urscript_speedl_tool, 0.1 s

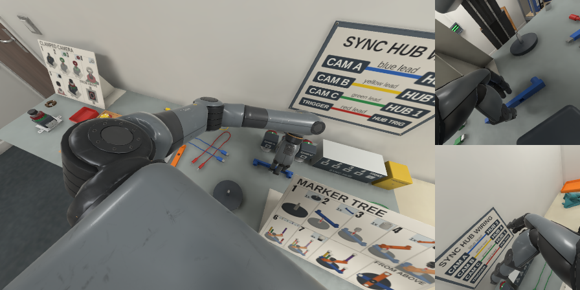R 489 135 115, -17 45 88, 98 12 13, 96, tips 17 -13 122, 29 106 123, 6 107 125, -18 107 121. L 255 596 277, 1 100 1, 41 -1 91, 34, tips 17 -22 123, 26 -72 125, 6 -72 125, -13 -41 67. Base. Head 37 57. Camera 635, 0 84 54, 100 0 0

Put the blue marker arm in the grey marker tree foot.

speedl(in_tool([0.000, 0.000, 0.000, 0.00, 0.00, 0.00]), a=5) # right
rq_move(0) # right
set_thumb([0.000, 0.000, 0.000]) # right
set_index([0.000, 0.000, 0.000]) # right
set_middle([0.000, 0.000, 0.000]) # right
set_ring([0.000, 0.000, 0.000]) # right
speedl(in_tool([-0.004, -0.064, -0.010, 0.00, 0.00, 0.00]), a=5) # left
rq_move(167) # left
set_thumb([0.000, 0.000, 0.000]) # left
set_index([0.000, 0.000, 0.000]) # left
set_middle([0.000, 0.000, 0.000]) # left
set_ring([0.000, 0.000, 0.000]) # left
set_base([0.000, 0.000, 0.00])
set_head([0.00, 0.00])
